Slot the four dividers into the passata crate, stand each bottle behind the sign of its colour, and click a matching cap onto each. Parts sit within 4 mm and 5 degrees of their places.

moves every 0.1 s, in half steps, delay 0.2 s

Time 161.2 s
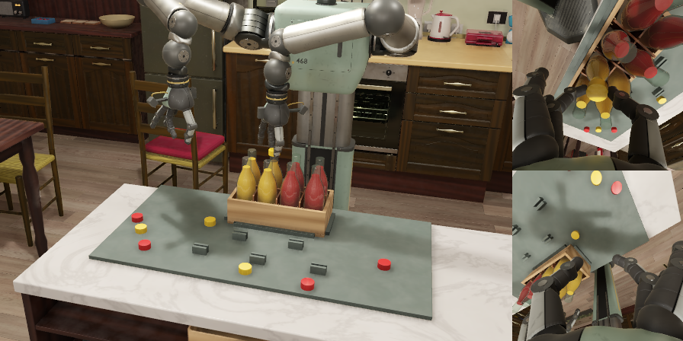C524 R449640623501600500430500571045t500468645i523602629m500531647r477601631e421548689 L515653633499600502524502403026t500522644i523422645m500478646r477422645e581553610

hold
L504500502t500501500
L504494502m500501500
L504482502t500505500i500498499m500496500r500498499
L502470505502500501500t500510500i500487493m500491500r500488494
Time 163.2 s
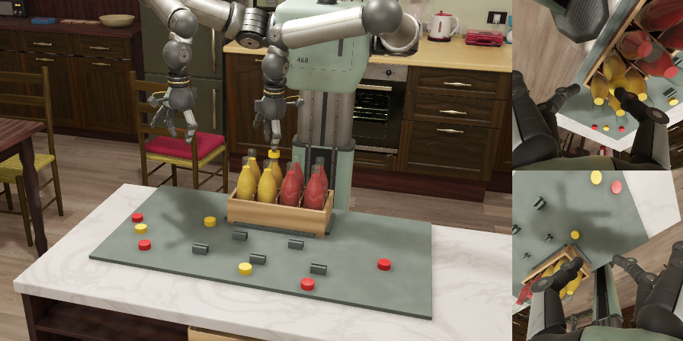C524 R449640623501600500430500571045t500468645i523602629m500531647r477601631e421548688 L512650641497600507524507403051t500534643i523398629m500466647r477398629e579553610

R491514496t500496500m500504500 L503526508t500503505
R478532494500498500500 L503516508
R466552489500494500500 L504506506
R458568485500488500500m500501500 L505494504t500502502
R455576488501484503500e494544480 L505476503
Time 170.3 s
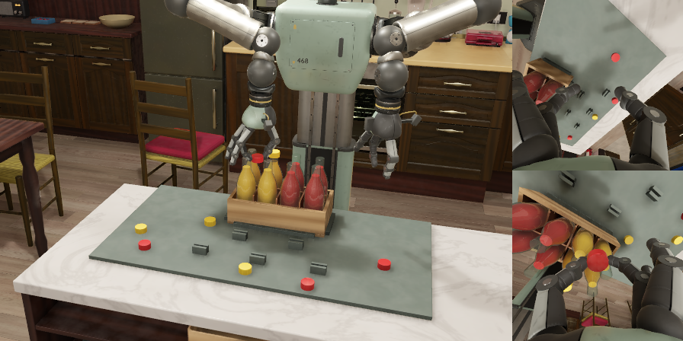C524 R509647610497600499408497461026t500477644i523578645m500521646r477578645e454548648 L579640574500600501524501403053t500536645i523398629m500466647r477398629e640545612

R580482508501486498500e562478480
R558488509501494498500e554470492
R528494506e530482496
hold
hold
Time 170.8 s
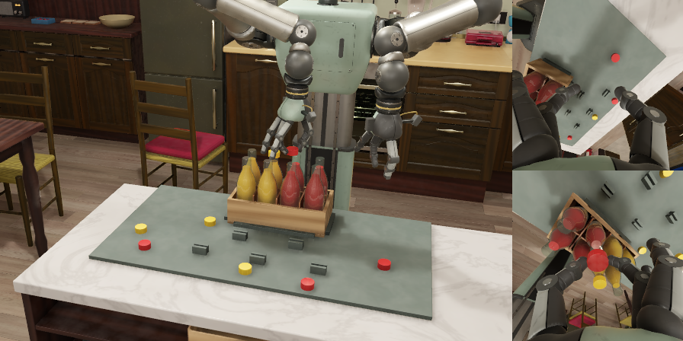C524 R529643611497600499413497450026t500477644i523578645m500521646r477578645e469542643 L579640574499600501524501403053t500536645i523398629m500466647r477398629e640545612

hold
hold
hold
hold
R497498503
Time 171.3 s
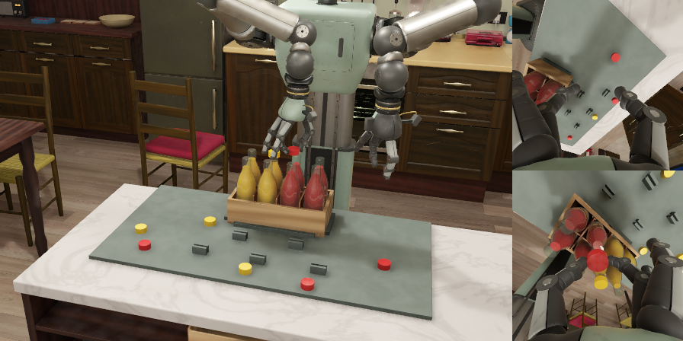C524 R528643611498600499413497450026t500477644i523578645m500521646r477578645e469542643 L579640574499600501524501403053t500536645i523398629m500466647r477398629e640545612

hold
hold
R499498502
hold
R498506504502500501500
R497522503504500500500
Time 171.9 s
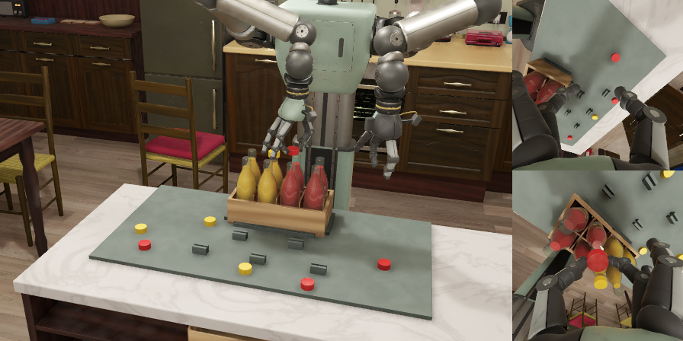C524 R528643611498600499413497450026t500477644i523578645m500521646r477578645e469542643 L579640574499600501524501403053t500536645i523398629m500466647r477398629e640545612

R495532502506500501500
R495534502
R499528502
R501522503
R498512504
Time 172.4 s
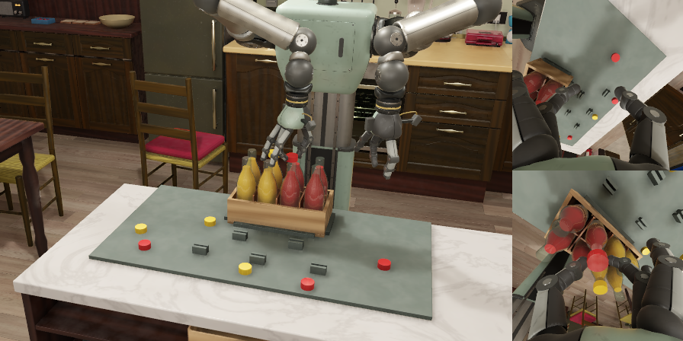C524 R527650611497600503413499450026t500477644i523578645m500521646r477578645e470546640 L579640574499600501524501403053t500536645i523398629m500466647r477398629e640545612

R498504504
hold
hold
hold
R499502502t500516494m500475490
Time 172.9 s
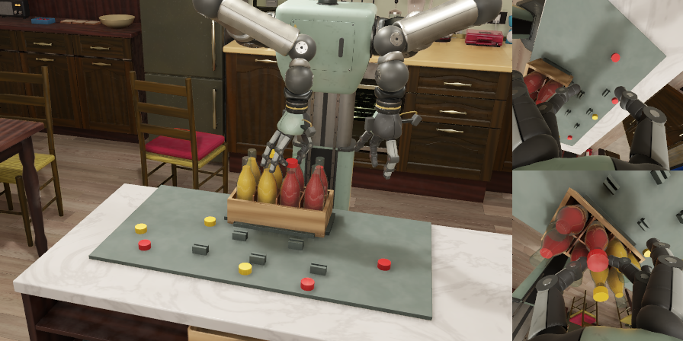C524 R528653611497600502413499450026t500477644i523578645m500521646r477578645e470547639 L579640574499600501524501403053t500536645i523398629m500466647r477398629e640545612

R499504502t500501500m500499500
R498504504t500499500m500500501
Rm500500499
Rt500499499
R499494502t500499500i500502499m500500499r500502499
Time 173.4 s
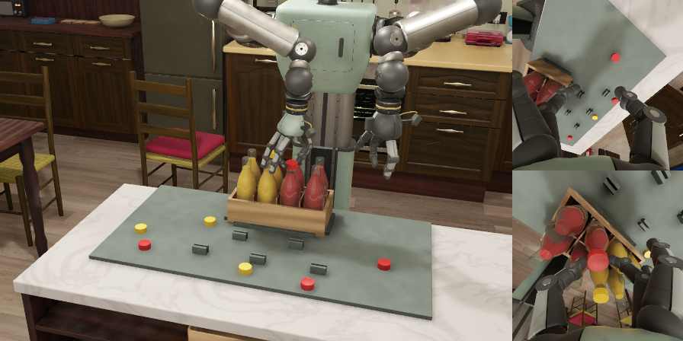C524 R528654611497600502413499450030t500475644i523578645m500523647r477578645e470548639 L579640574499600501524501403053t500536645i523398629m500466647r477398629e640545612

R499482502t500495500i500503499m500505500r500503499
R497470501499500502500t500490500i500514493m500510500r500513493
R486470498496500509500t500488501i500517491m500511501r500515491
R474478490491500516500t500493501i500516490m500507501r500517489
R465490484492500512500i500511492r500512491
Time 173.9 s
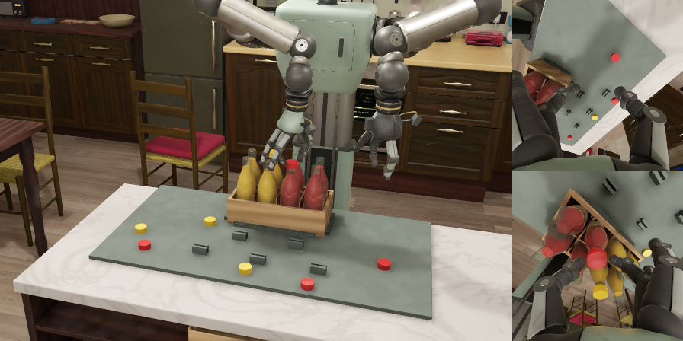C524 R527650610496600502413497450042t500469644i523586641m500529646r477585642e471545640 L579640574499600501524501403053t500536645i523398629m500466647r477398629e640545612

R462500482r500509493
R474508490
R487514499i500504496
R497518503
R498524504i500503497r500501499
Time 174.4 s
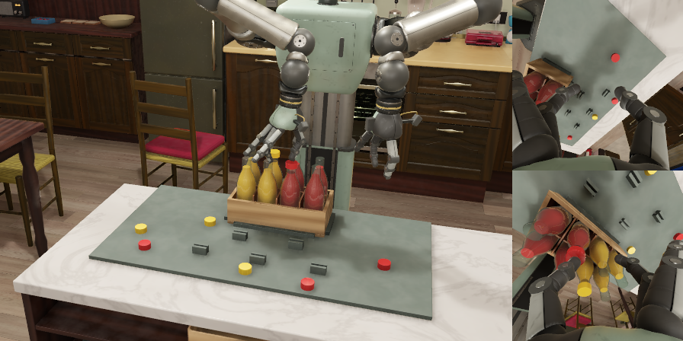C524 R519649606489599498414490450052t500464645i523600632m500534647r477601631e470544641 L579640574499600501524501403053t500536645i523398629m500466647r477398629e640545612

R497528503i500503498r500501499
R495532502t500497501
Ri500503497
Rt500494503r500502498
R491528500t500493504
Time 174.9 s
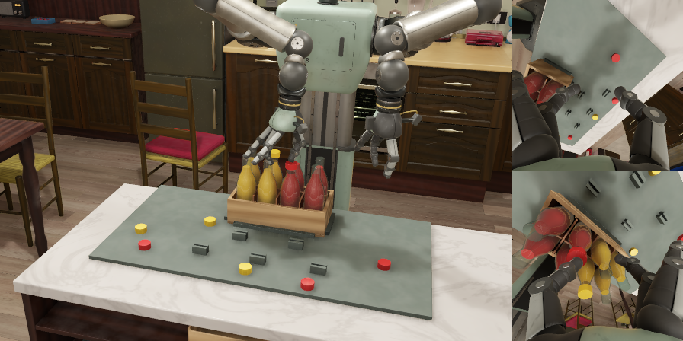C524 R520650607492600498414492450048t500469643i523601630m500534647r477601631e468545641 L579640575499600500524501403053t500536645i523398629m500466647r477398629e640545612

Rt500492504
Rt500492504
R493520501t500492504
R495512502t500491504
R497500503
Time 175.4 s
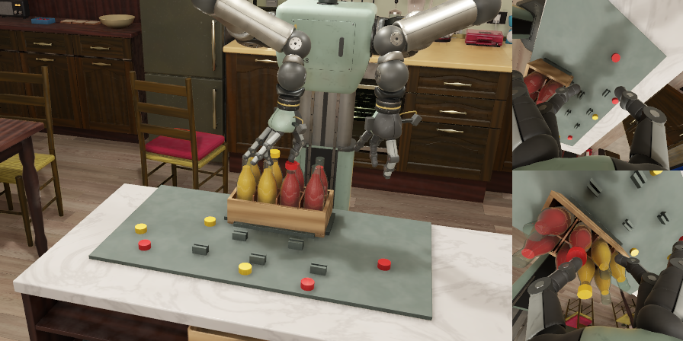C524 R520650607493600499414493450050t500467643i523603629m500534647r477601631e468545641 L579640574499600501524501403053t500536645i523398629m500466647r477398629e639545612

R498488504t500492503
R498476504
R499464502t500500499
R492474488t500505498
R485492466
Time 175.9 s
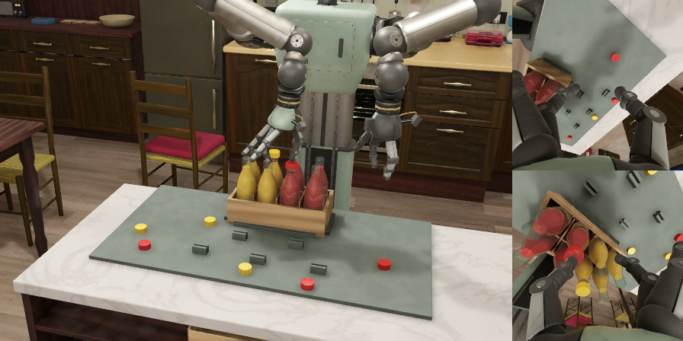C524 R519646606490599498414490450058t500458647i523603629m500534647r477601631e469542643 L579640574500600501524501403053t500536645i523398629m500466647r477398629e640545612

R476520447498506499500e507516490
R469544433495514496500t500502499e501534483
R466558429491522491500e491548481
R465566429489526491500
R466568431487528490500
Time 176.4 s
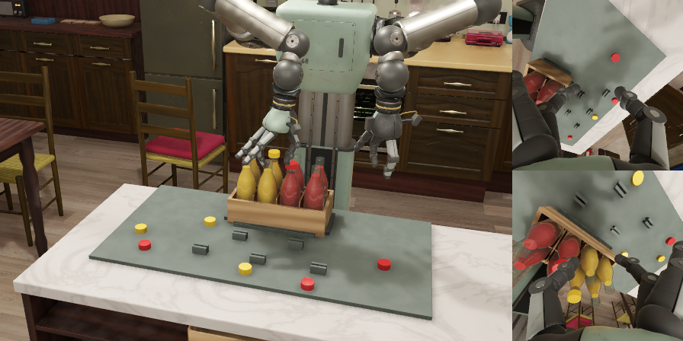C524 R514650593491600497410490457053t500464645i523603629m500534647r477601631e469547640 L579640574499600501524501403053t500536645i523398629m500466647r477398629e640545612

R467568432484530491500
R471568434484528491500
R472572432486528491500
R472572432485528493500
R472572432485528495500
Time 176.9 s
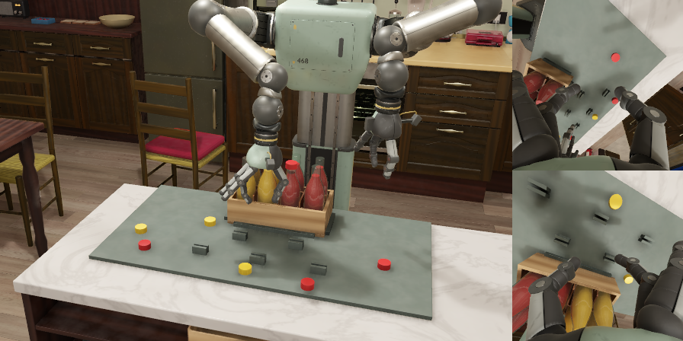C524 R505669573498599487402495483052t500464645i523603629m500534647r477601631e468564635 L579640574499600501524501403053t500536645i523398629m500466647r477398629e640545612

R474570433488518497500
R476568438493510497500
R483550450496504498500
R487536466
R493518481
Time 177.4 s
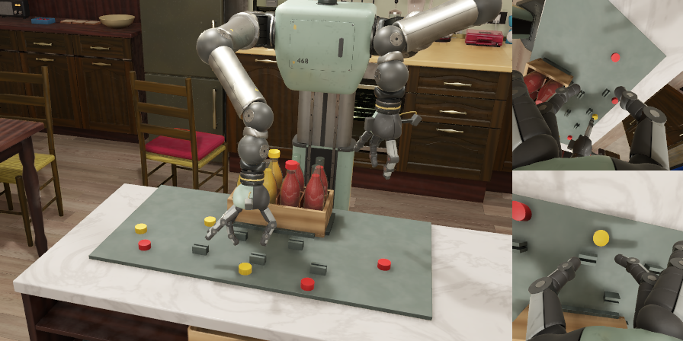C524 R498690553498598479400498501052t500464645i523603629m500534647r477601631e476582631 L579640574500600501524501403053t500536645i523398629m500466647r477398629e640545612

hold
hold
hold
hold
hold
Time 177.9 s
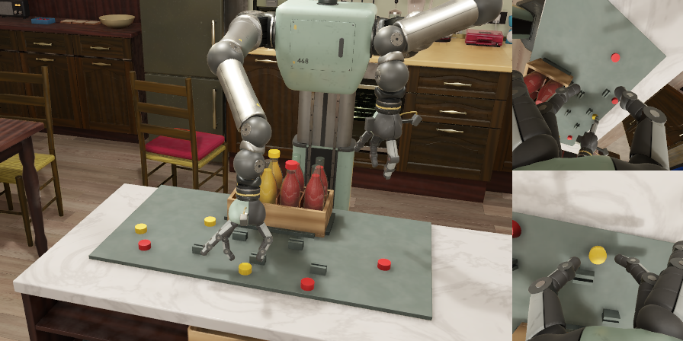C524 R497692550498598479400498501052t500464645i523603629m500534647r477601631e480585630 L579640574499600501524501403053t500536645i523398629m500466647r477398629e640545612

R500510504t500504500m500496500r500502498
R499520506t500505500m500494500
R499528506499498502500t500505500e512538503
R498528504t500505500m500494500r500502498
R497524505t500505500m500494500
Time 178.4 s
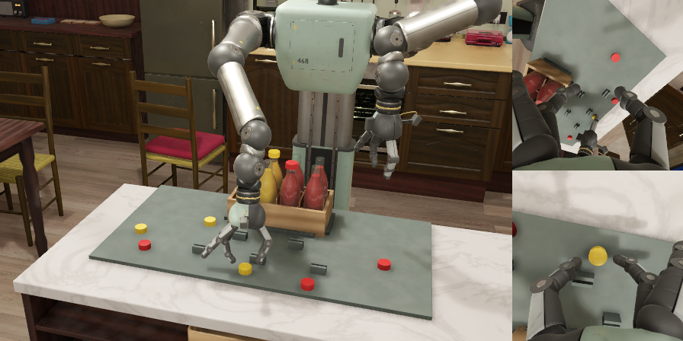C524 R497696550498598478400498500045t500468645i523603629m500530647r477601631e480589630 L579640574499600501524501403053t500536645i523398629m500466647r477398629e640545612

R498514504t500505500m500494500
R498506504t500505500m500494500
Rt500505500m500494500
Rt500505500m500494500
Rt500506499i500499501m500490497r500502498
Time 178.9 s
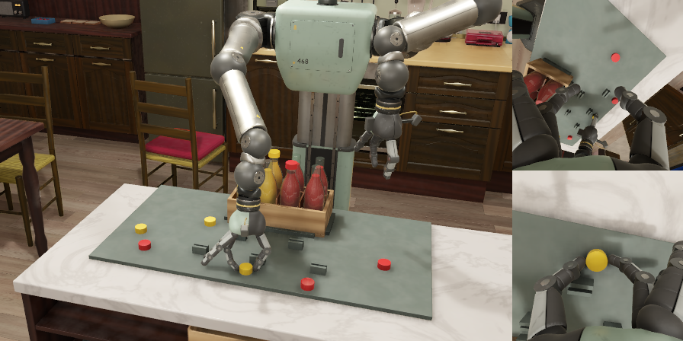C524 R497700550498598478400497500031t500473645i523603629m500522647r477600631e482593631 L579640574499600501524501403053t500536645i523398629m500466647r477398629e640545612

Rt500518493i500495504m500473487r500499500
Rt500529487i500494505m500459475r500497503
Rt500532484i500494505m500456472r500494504
Rt500526489i500494505m500463480r500494505
Rt500519493i500494505m500471487r500493505
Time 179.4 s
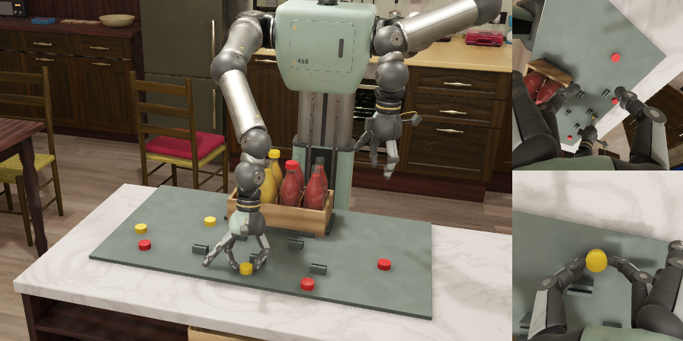C524 R497700550498598478400497500026t500476644i523597633m500519646r477596635e482593631 L579640574499600501524501403053t500536645i523398629m500466647r477398629e640545612

Rt500513496i500493505m500479492r500493504
Ri500493504r500493504
R499498506i500493504m500478491r500495503
Ri500493504r500494503
Ri500493504
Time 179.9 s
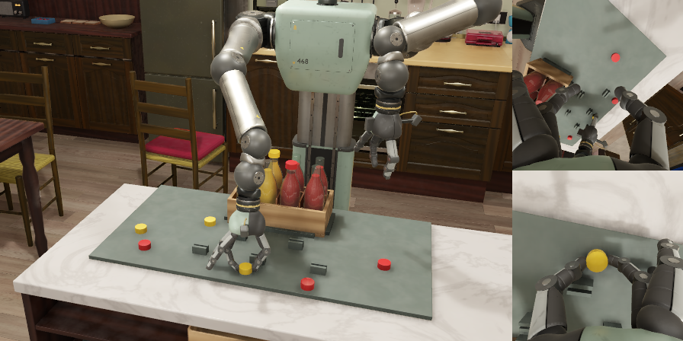C524 R497700551497598478400497500027t500476644i523587641m500520647r477585642e482593631 L579640574499600501524501403053t500536645i523398629m500466647r477398629e640545612

hold
Ri500496502r500496502
R499488506
R499468511
R503448528500498500500i500498501
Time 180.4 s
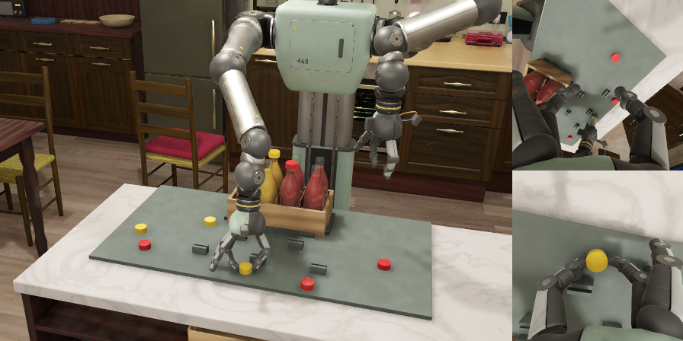C524 R497700551497598478400497500027t500476644i523580644m500520647r477579645e481592631 L579640574499600501524501403053t500536645i523398629m500466647r477398629e640545612

R507436552500492500500
R510428569500484500500t500515495m500475489
R512424574501480498500t500518493m500471486
R512422574501478498500t500521492m500467483
R512422574500478500500t500524490i500499500m500463480
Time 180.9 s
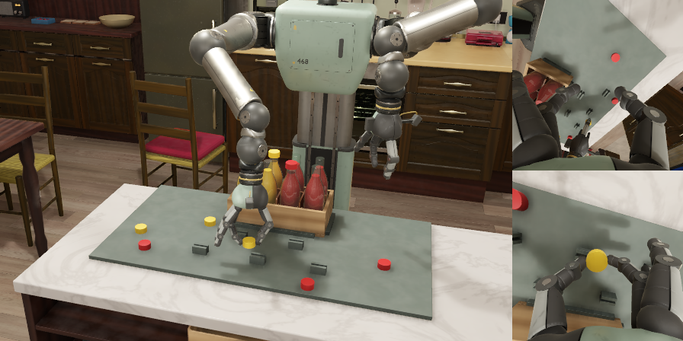C524 R500681566500597478401498488027t500476644i523579645m500520646r477578645e464575635 L579640574499600501524501403053t500536645i523398629m500466647r477398629e640545612

R515424573500478500500t500527488m500460477
R515428577503478499500t500530486m500456473
R515432582503478499500
R513438585502478501500
R514442588502478501500
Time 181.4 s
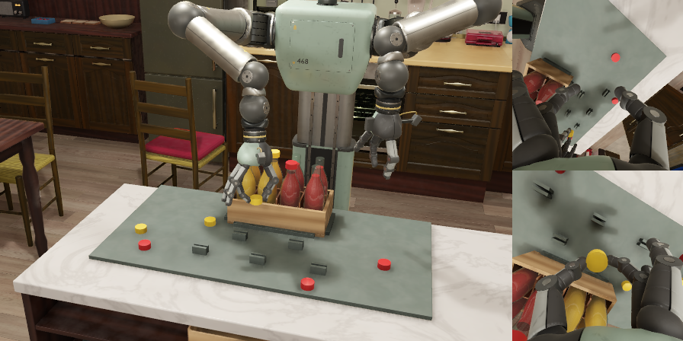C524 R504661587505597478405498468026t500476644i523578645m500520646r477578645e450559646 L579640574499600501524501403053t500536645i523398629m500466647r477398629e640545612

R516446589503478499500e472460538
R517450592501480498500e473462538
R517452592500484500500
R513458581502490501500
R511470562
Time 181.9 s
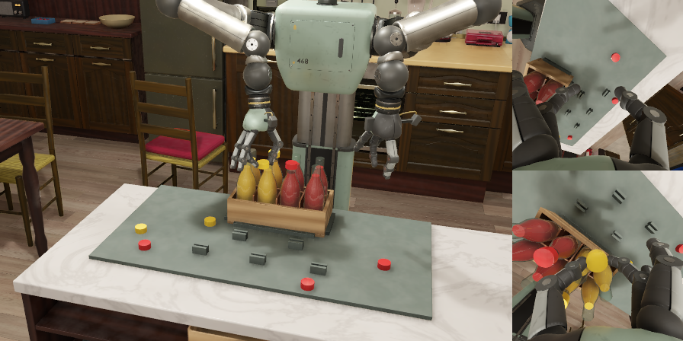C524 R508648609509597478412497452026t500476644i523578645m500520646r477578645e442548657 L579640574499600501524501403053t500536645i523398629m500466647r477398629e640545612

R508482539503498499500
R503492517t500527488i500499500m500459476r500499500
Rt500521492i500497501m500466483r500498501
Rt500515495i500496502m500474489r500496501
Rt500512496i500498501m500478491r500497501
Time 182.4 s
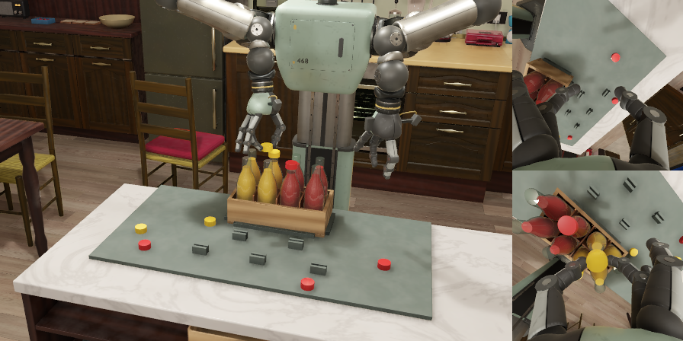C524 R510644618509597480413498450026t500476644i523576645m500520646r477577645e440545660 L579640574500600501524501403053t500536645i523398629m500466647r477398629e640545612

Ri500501500r500499500
Rt500513496r500502499
R504498502
hold
hold
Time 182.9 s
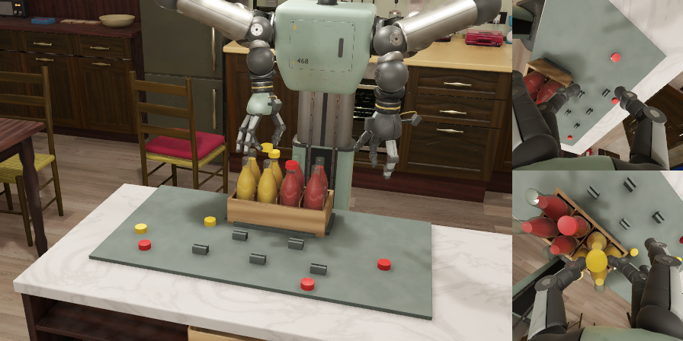C524 R510644618510598480413498450027t500475644i523576646m500520646r477576646e440545660 L579640574500600501524501403053t500536645i523398629m500466647r477398629e640545612

hold
R502514496499500502500
R503528488i500501499r500501500
R503532488499500502500
R501530494
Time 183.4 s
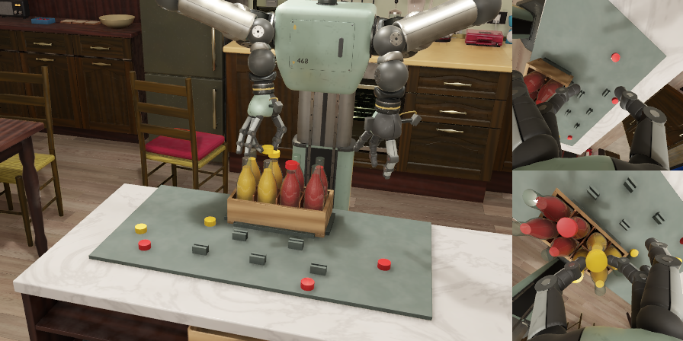C524 R510647616509598480413498450027t500475644i523576646m500520646r477577645e442547657 L579640574500600501524501403053t500536645i523398629m500466647r477398629e640545612

R500526500
R500518504
R500508504
hold
hold
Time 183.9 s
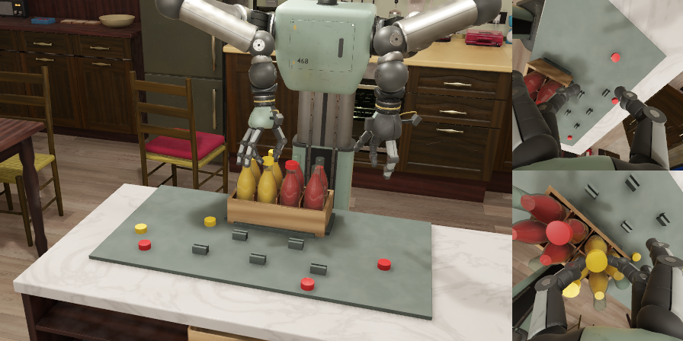C524 R511653615508598480413497450027t500475644i523577645m500520646r477577645e443551655 L579640574500600501524501403053t500536645i523398629m500466647r477398629e640545612

R499502502t500507498m500489496
R499504502t500501500m500499500
R499504502t500499500m500501500
hold
Rt500499500
R501494503t500499500i500502499m500501500r500502499
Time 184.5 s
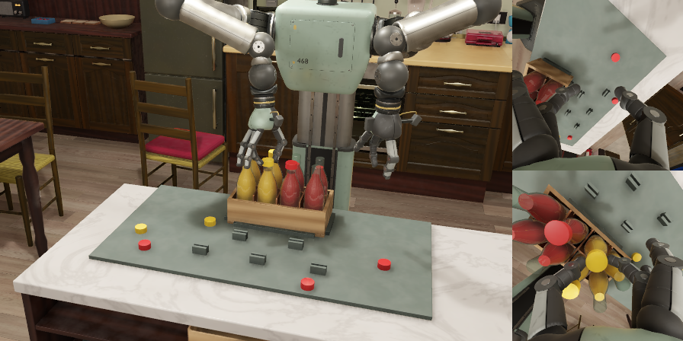C524 R511654615508598480413497450031t500473645i523577645m500522647r477577645e442551654 L579640574499600501524501403053t500536645i523398629m500466647r477398629e640545612

R501482503t500495500i500503499m500505500r500503499
R497472501499500502500t500490500i500514493m500512500r500513493e503478508
R486472496497502507500t500489500i500517491m500512500r500514492
R476478491492504512500t500493500i500516490m500508500r500514492
R467490485493502510500t500498500i500511492r500513491
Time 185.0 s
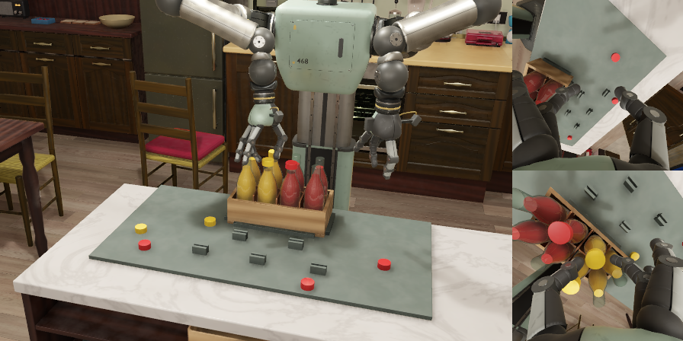C524 R508649614505597478413493451050t500465645i523592638m500533647r477589639e443547656 L579640574500600501524501403053t500536645i523398629m500466647r477398629e640545612

R465500484i500505496r500510492
R476508489i500507493r500507494
R488514497i500504497
R497520503i500504496r500504496
R499528502i500504496
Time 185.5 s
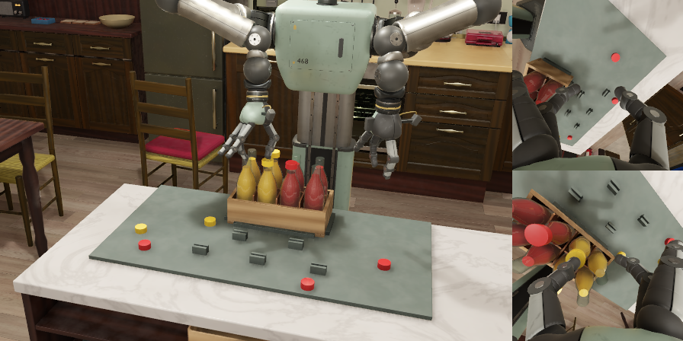C524 R503649611502597476413490452053t500464644i523599632m500534647r477599632e441548658 L579640574500600501524501403053t500536645i523398629m500466647r477398629e640545612

R497532501t500500501i500503497r500504496
R495536502r500502498
Rt500497503
Rt500495504
Rt500494505
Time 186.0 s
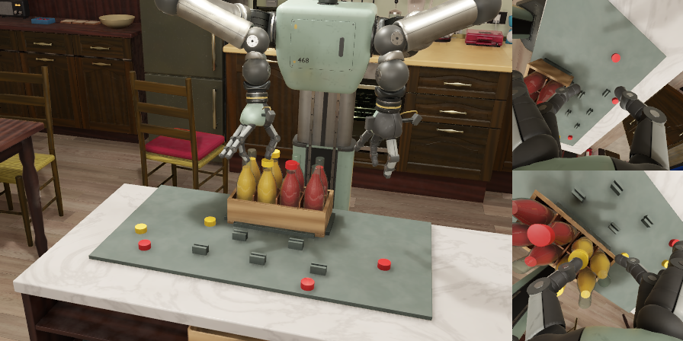C524 R504650611505597476413493451048t500468642i523603629m500534647r477599633e440549658 L579640574499600500524501403053t500536645i523398629m500466647r477398629e639545612

Rt500493505r500503498
Rt500492505
R491526500r500504496
R491518500t500491504
R493506501t500491504
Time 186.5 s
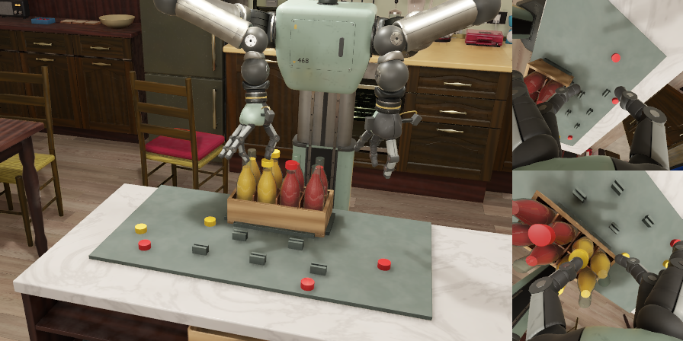C524 R503649611505597477413493452050t500466645i523603629m500534647r477601631e440549658 L579640574499600501524501403053t500536645i523398629m500466647r477398629e639545612

R497494503t500492503
R498480504t500495501
R498466504
R482470496t500503498
R460490486499502502500t500505498e483496518
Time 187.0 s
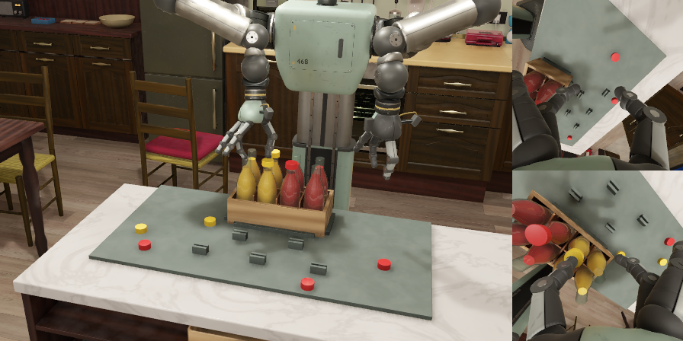C524 R502644610502597476413490452058t500458648i523603629m500534647r477602629e440546659 L579640574500600501524501403053t500536645i523398629m500466647r477398629e640545612

R434516472502510501500t500505498
R418536462504520500500
R411548459505528498500
R412552462505534498500
R414554462505536498500
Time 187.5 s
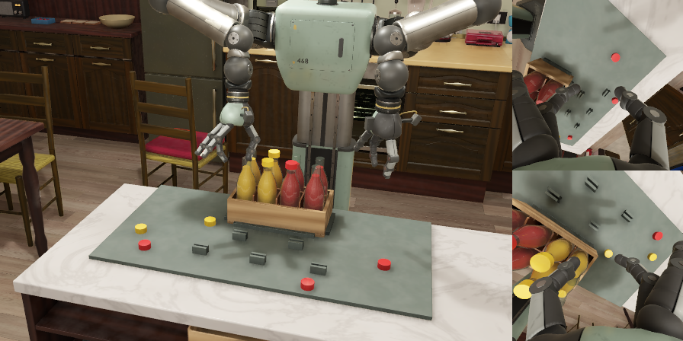C524 R484650602499598479407491464053t500464646i523603629m500534647r477602629e434551663 L579640574500600501524501403053t500536645i523398629m500466647r477398629e640545612

R417556464505534498500
R418558462503534497500
R420560463503536497500
R420562463503536497500e508540477
R420562463503534497500e515540472
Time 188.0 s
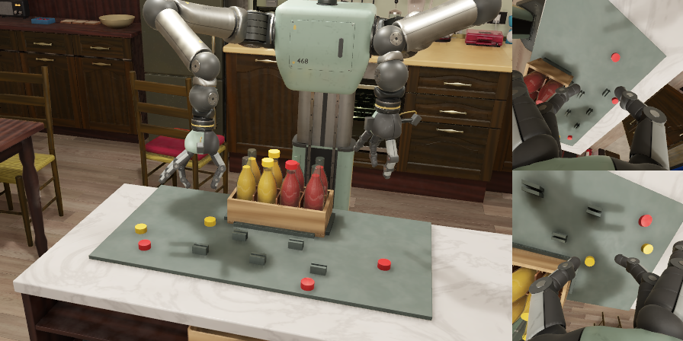C524 R461667591496599485400495496053t500464645i523603629m500534647r477602629e432562661 L579640574500600501524501403053t500536645i523398629m500466647r477398629e640545612

R419560465503534497500
R421560466502532496500
R421560466501522498500
R425556468500510500500
R437546473
